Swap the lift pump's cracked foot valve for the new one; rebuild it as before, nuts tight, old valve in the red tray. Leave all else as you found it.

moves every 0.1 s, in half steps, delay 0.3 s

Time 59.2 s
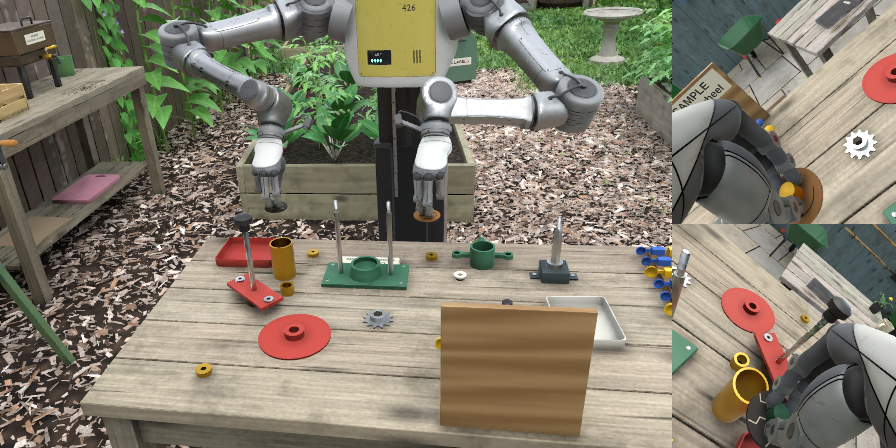C526 R450646581497600502484501401009t516538634i526562635m507563635r489547560e393561654 L536634538503600499525501597009t516464634i526439635m507439635r489453560e629598585

R447568528t500518494 L409482550500494500500t496481493e398508487
R470570516t500518494 L420504545500494500500t496481493e411514497
R490556507t500518494 L440536536t496481493e433522508
R501532502t500518494 L461566524501498502500t495481493e463532519
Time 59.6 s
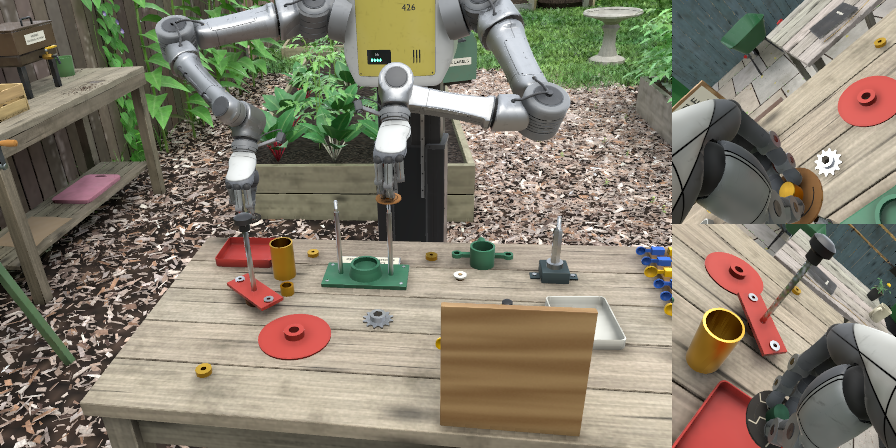C526 R432657590497600502483501401009t516538634i526562635m507563635r489547560e388559668 L516628548504600499520500598009t516464634i526439635m507439635r489453560e609600580

Rt500518494 L482592515t495481493e487540525
Rt500518494 L496604506t495481493e502542528
Rt500518494 L503610503t495481493e507542530
R503498501t500518494m500492497 L503606503t495481493e504538529
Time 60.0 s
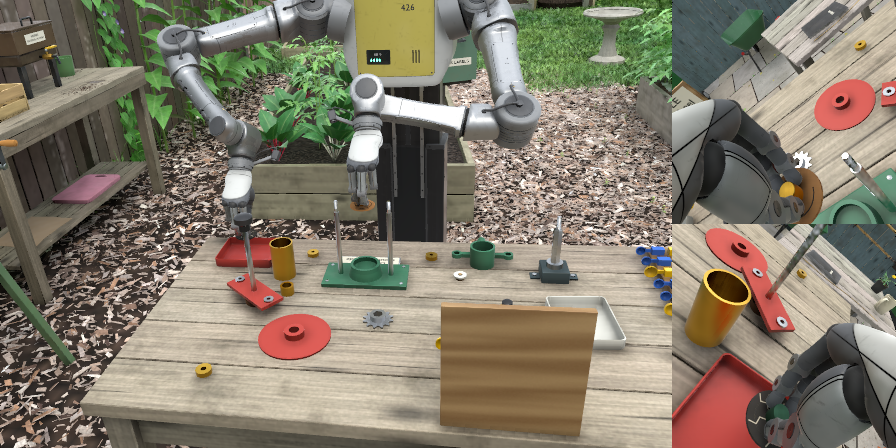C526 R430668591497600502483502401009t516538634i526562635m507563635r489547560e389566669 L504638555504600500518499598009t516464634i526439635m507439635r489453560e595604581

Rt500518494 L503594503t495481494e501532526
Rt500518493 L503576501t495481494e498526521
Rt500518493m499492496 L504554500t495481493e498518516
Rt500518493 L504530500t495480493e498512510
